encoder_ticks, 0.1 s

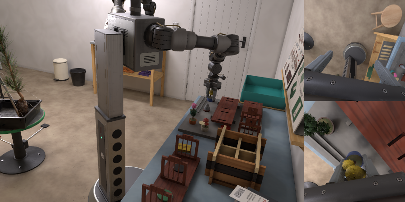R joints 86 20 -116 86 -63 -2 -29, 539 -181 92, 1 0 -100, 10 -100 0, 43. L joints 149 55 -126 136 -78 33 -166, 360 361 424, 0 0 -100, 50 -87 0, 110. Torso joints 887. Base. Camera -638 -1288 732, 49 77 -40, 85 -52 4
3028,2272,733,3030,1332,2021,1722,43,3749,2669,620,3594,1155,2424,161,110,887,0,0,2048

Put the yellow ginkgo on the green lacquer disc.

3075,2338,742,3108,1305,2037,1837,33,3748,2669,619,3594,1156,2423,161,110,887,0,0,2048
